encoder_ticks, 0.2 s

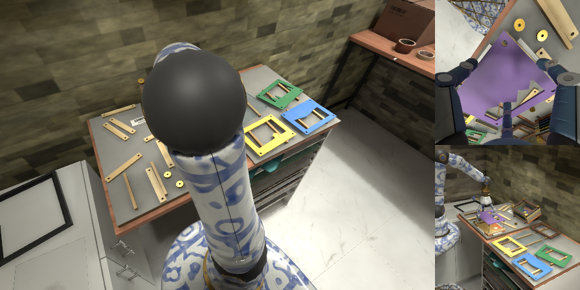R joints -37 9 -59 122 9 54 -31, 388 -112 120, -1 -1 -100, 100 6 -1, 111, tips 0 -64 147, 55 31 147, -55 31 147. Torso joints 544. Base. Camera 0 103 664, 50 -40 -77, -63 -78 0
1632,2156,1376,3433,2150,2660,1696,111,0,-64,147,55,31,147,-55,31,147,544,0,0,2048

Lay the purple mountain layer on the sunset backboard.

1637,2163,1379,3435,2157,2654,1690,96,0,-55,148,42,25,148,-42,23,147,544,0,0,2048
